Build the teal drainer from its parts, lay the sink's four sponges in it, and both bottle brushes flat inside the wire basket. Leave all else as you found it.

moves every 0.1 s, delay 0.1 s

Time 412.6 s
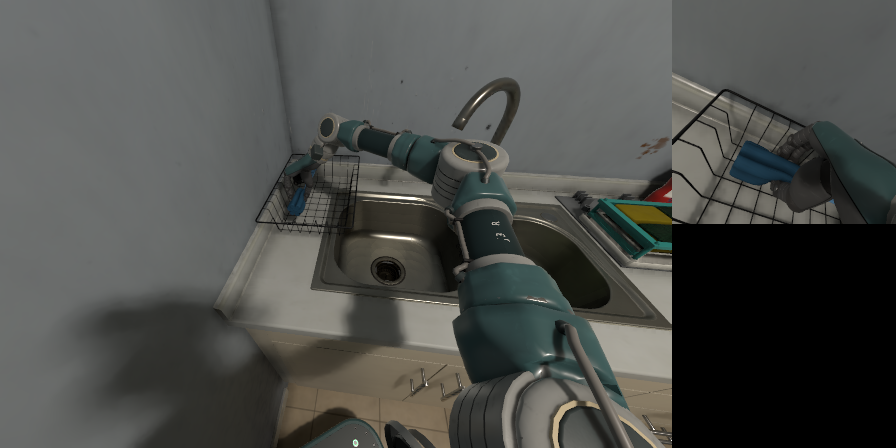C544 R474605386497599484403501525013t515532624i524559625m507559625r490543556l478542551e555550331 E475544

R500524499i498490497
R500517499t501508497i499499499m499500499r500499502l500499501
R499510499t501492501i499513501m500513501r500498506l501499503
R499504498t500482500i499518500m500519500r500496507l501498508
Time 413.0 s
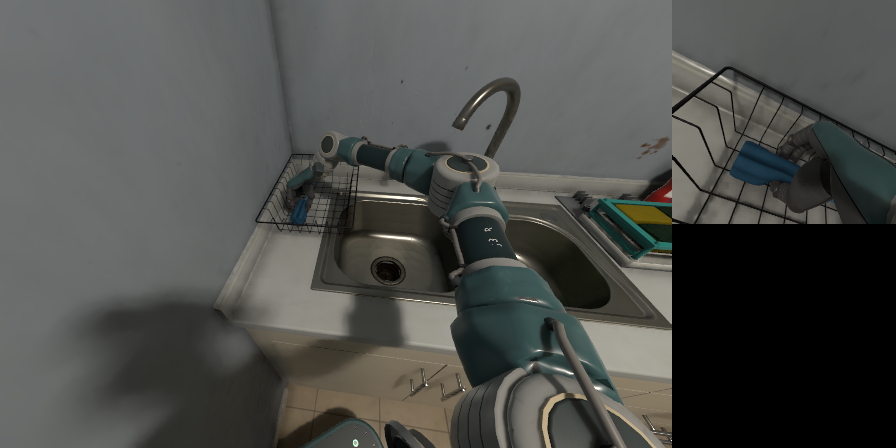C544 R474614386497599484403501525018t514530624i524562625m507562625r490542557l478541551e554556331 E475544

Rt501483500i499518499m500518499r500498507l500499505
Rt500486500i500513499m499513500
Rt500495500i500505500m500504500l500500502
Rt500500501i500499500r500501502
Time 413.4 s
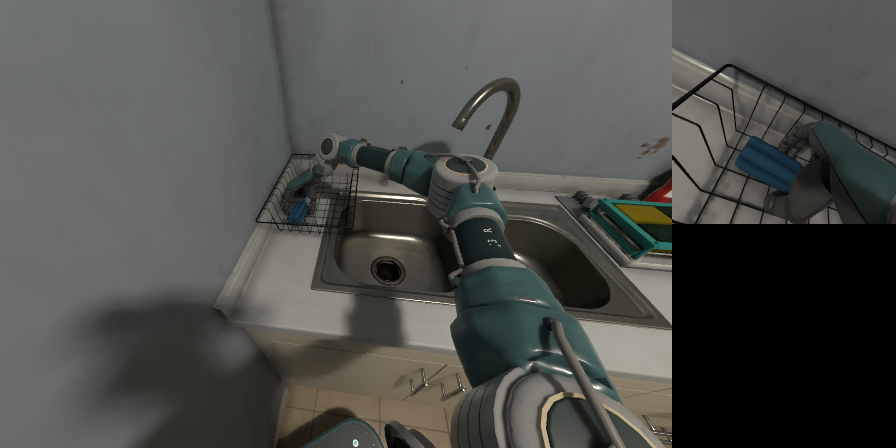C544 R474615386497599484403501525058t515510624i524583625m506583625r490540565l478540557e554557331 E475544

Rt500502500m500498500
hold
Rl501499501
R500498499
R500494498
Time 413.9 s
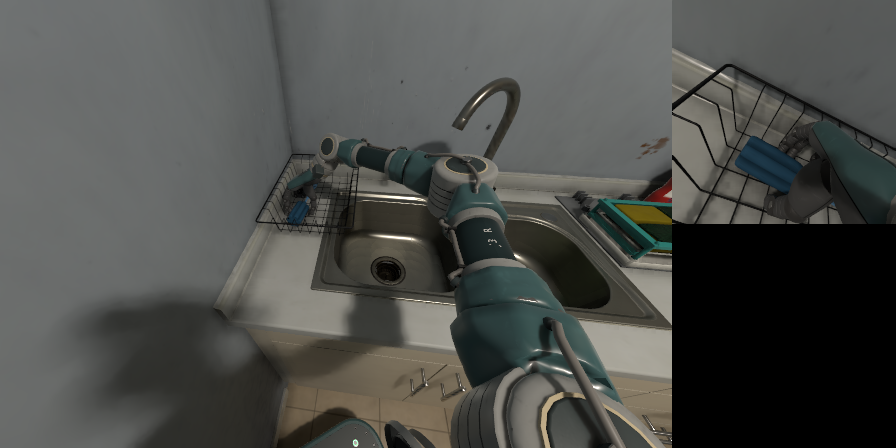C544 R474615386497599484403501525054t515512624i523581625m506581625r490541566l479539560e554557331 E475544

R500489498
R499487498
R499485499e497492500
R499478499e498488500
